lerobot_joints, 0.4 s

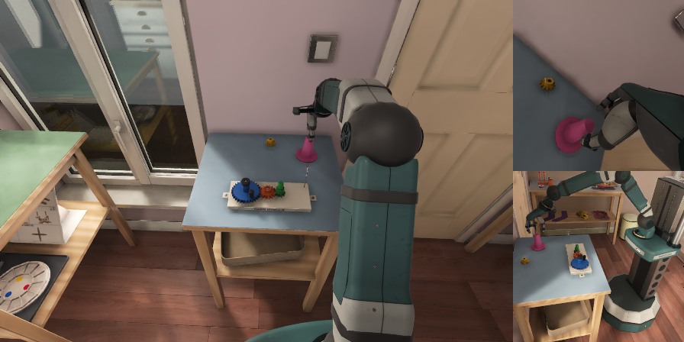R joints 13 34 80 30 0, 719 -134 910, -1 0 -100, 98 -22 -1, 35, tips 15 12 125, 16 81 126, 6 44 74. Torso joints 480. Camera 21 161 1436, 71 -10 -70, -14 -99 0
{"j1.pos": 12.7, "j2.pos": 33.7, "j3.pos": 79.7, "j4.pos": 29.9, "j5.pos": 0.0, "grip.pos": 37, "thumb_x.pos": 15.3, "thumb_y.pos": 12.2, "thumb_z.pos": 124.8, "index_x.pos": 15.6, "index_y.pos": 81.4, "index_z.pos": 125.8, "middle_x.pos": 5.8, "middle_y.pos": 43.5, "middle_z.pos": 74.3, "t1.pos": 480.4}

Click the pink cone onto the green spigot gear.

{"j1.pos": 12.8, "j2.pos": 34.0, "j3.pos": 80.4, "j4.pos": 28.5, "j5.pos": 0.0, "grip.pos": 28, "thumb_x.pos": 15.3, "thumb_y.pos": 19.2, "thumb_z.pos": 124.8, "index_x.pos": 15.7, "index_y.pos": 77.4, "index_z.pos": 125.8, "middle_x.pos": 5.8, "middle_y.pos": 43.5, "middle_z.pos": 74.4, "t1.pos": 480.4}
